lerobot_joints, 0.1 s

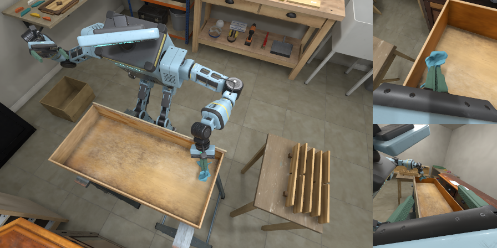R joints 46 55 38 129 -49 72 -42, 352 -291 437, 36 93 -7, 85 -30 43, 110. L joints -66 93 99 105 -117 73 32, 517 579 179, 45 31 -84, 23 -95 -23, 3. Torso joints 349. Base. Camera 830 587 1093, -48 -17 -86, -36 93 2
{"right_j1.pos": 46.2, "right_j2.pos": 55.4, "right_j3.pos": 37.9, "right_j4.pos": 129.4, "right_j5.pos": -49.4, "right_j6.pos": 71.6, "right_j7.pos": -42.4, "right_grip.pos": 100, "left_j1.pos": -65.7, "left_j2.pos": 93.4, "left_j3.pos": 99.4, "left_j4.pos": 105.1, "left_j5.pos": -116.8, "left_j6.pos": 73.3, "left_j7.pos": 31.7, "left_grip.pos": 2, "t1.pos": 349.2, "forward.pos": 0.0, "left.pos": 0.0, "turn_left.pos": 0.0}

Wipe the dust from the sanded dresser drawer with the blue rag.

{"right_j1.pos": 46.2, "right_j2.pos": 55.5, "right_j3.pos": 37.9, "right_j4.pos": 129.3, "right_j5.pos": -49.4, "right_j6.pos": 71.6, "right_j7.pos": -42.5, "right_grip.pos": 100, "left_j1.pos": -67.7, "left_j2.pos": 94.7, "left_j3.pos": 101.7, "left_j4.pos": 104.8, "left_j5.pos": -117.5, "left_j6.pos": 75.3, "left_j7.pos": 30.1, "left_grip.pos": 5, "t1.pos": 349.2, "forward.pos": -0.1, "left.pos": 0.2, "turn_left.pos": 0.0}
